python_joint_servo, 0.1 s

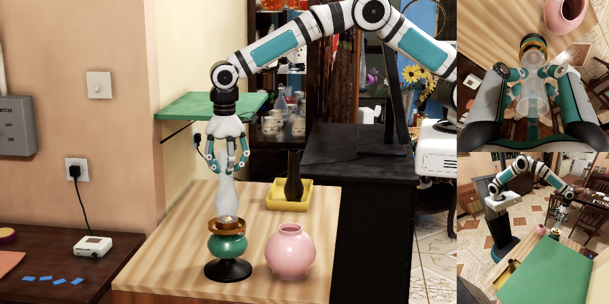R joints -25 45 73 0 62 -65, 655 280 314, 0 0 -100, 0 100 0, 37, tips 0 -26 146, 25 -8 145, 16 22 146, -15 21 146, -25 -8 146. Torso joints 853. Base. Camera 116 1706 803, 33 -90 -28, -94 -34 -2
arm.servo_j([-0.439, 0.788, 1.266, -0.003, 1.083, -1.130])
arm.gripper.move(0.037)
arm.move_thumb(0.000, -0.026, 0.146)
arm.move_index(0.025, -0.008, 0.145)
arm.move_middle(0.016, 0.022, 0.146)
arm.move_ring(-0.015, 0.021, 0.146)
arm.move_little(-0.025, -0.008, 0.146)
torso.move(0.853)
base.move(0.000, 0.000, 0.000)

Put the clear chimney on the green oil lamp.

arm.servo_j([-0.440, 0.801, 1.270, -0.003, 1.066, -1.129])
arm.gripper.move(0.022)
arm.move_thumb(0.000, -0.014, 0.140)
arm.move_index(0.009, -0.003, 0.138)
arm.move_middle(0.005, 0.007, 0.137)
arm.move_ring(-0.005, 0.007, 0.137)
arm.move_little(-0.008, -0.004, 0.138)
